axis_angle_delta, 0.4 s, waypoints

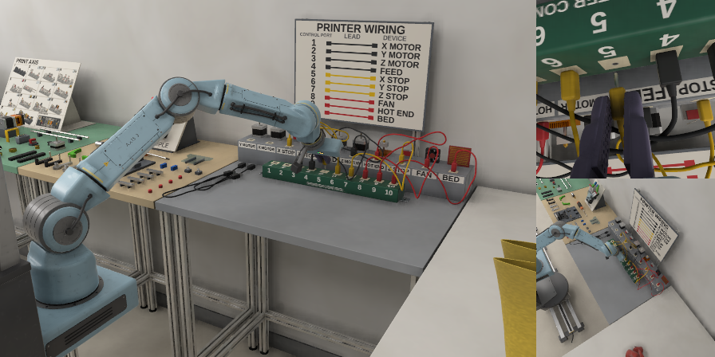R 720 -346 932, 65 -1 -76, -1 100 -2, 12. Base. Camera -639 -989 1419, 80 49 -34, 52 -86 -1

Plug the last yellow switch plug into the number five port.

position: 0.0 0.1 -1.0; rotation: 0.09 -1.00 -0.01 0.7; gripper: 0.0
base: 0.0 0.0 0.0
